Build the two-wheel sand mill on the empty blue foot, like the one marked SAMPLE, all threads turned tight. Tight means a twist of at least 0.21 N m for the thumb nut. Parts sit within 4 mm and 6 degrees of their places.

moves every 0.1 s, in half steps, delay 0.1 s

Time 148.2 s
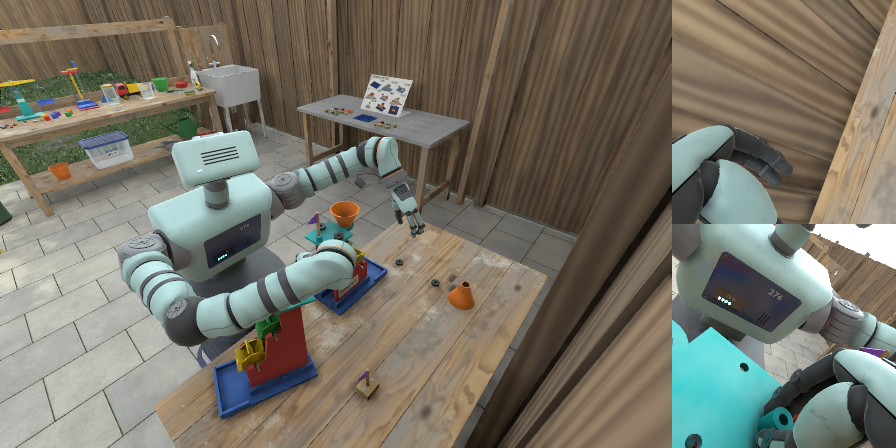C536 R474634383479597508467485593011t513527604i520549606m506551605e426617344 L542620417520598507454503589048t513491604i518430606m503431605e522605503

R495500507486502493500
R495500507487500494500
R498500506491500496500
R497498505
R492498504
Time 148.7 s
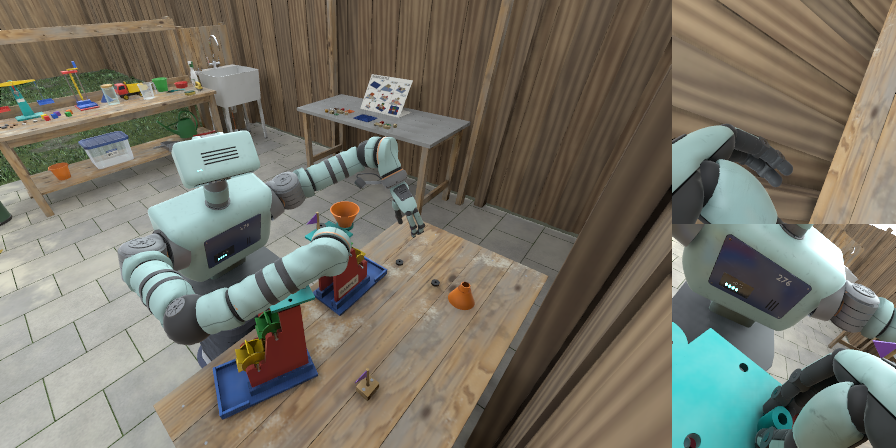C536 R474634384483599498467496594011t513527604i521549606m506551605e426616344 L541620417520598507454503589048t513491604i518430606m503431605e522605503

R490498500
R491498499
R492496497
R495496494
R499498494
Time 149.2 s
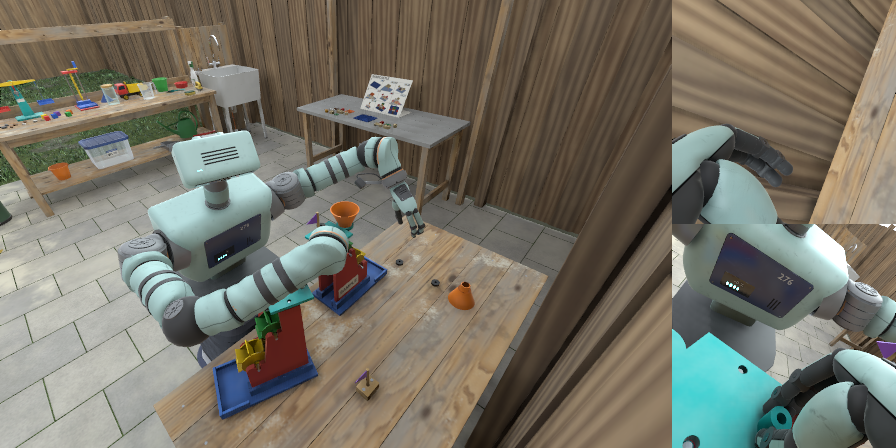C536 R473634383483599499467496594011t513527604i521549606m506551605e426616343 L541620417520598507454503589048t513491604i518430606m503431605e522605503

R499498497
R502498501
R502498504
hold
R498498506
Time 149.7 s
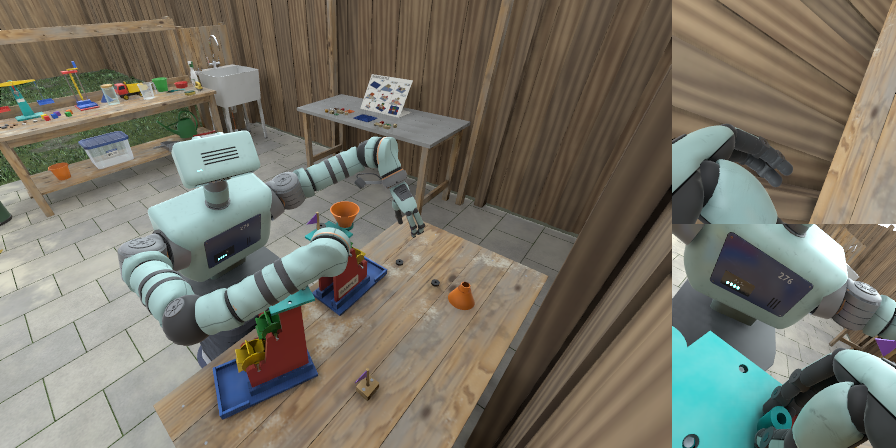C536 R474635383483599499467496594011t514527604i521549606m506551605e426616344 L541620417520598507454503589048t513491604i518430606m503431605e522605503

R495500504
R493500500
Re502510501
hold
R496498502
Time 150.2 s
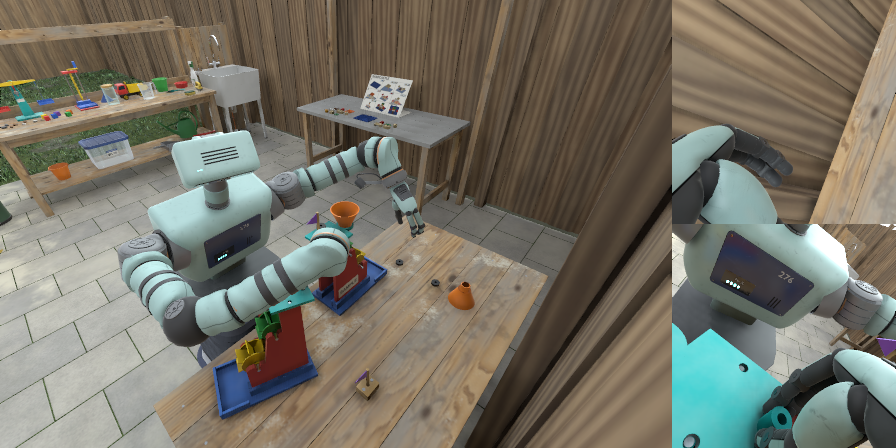C536 R474635383483599499467496594011t514527604i521549606m506551605e426617344 L541620417520598507454503589048t513491604i518430606m503431605e522605503

hold
hold
R497502501
R497508501t501514495i498492497m499493497
R496508502t500507499i499497499m500497499
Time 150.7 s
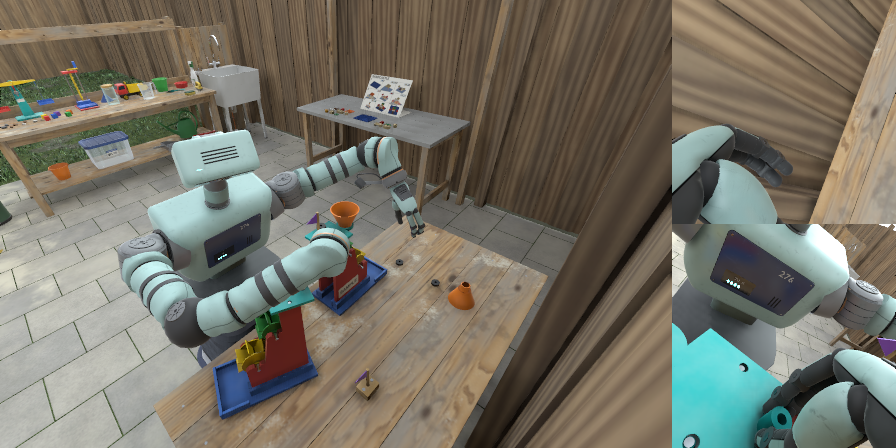C536 R474636384483599499467496594011t513527604i521549606m506551605e426618344 L541620417520598507454503589048t513491604i518430606m503431605e522605503

Rt500499500i500501500m500501500
R497498501
Rt500499500i500502500m500502500
Rt500498500i500502500m500502500
Rt500497500i500504500m500504500
Rt500490499i500511499m500509500
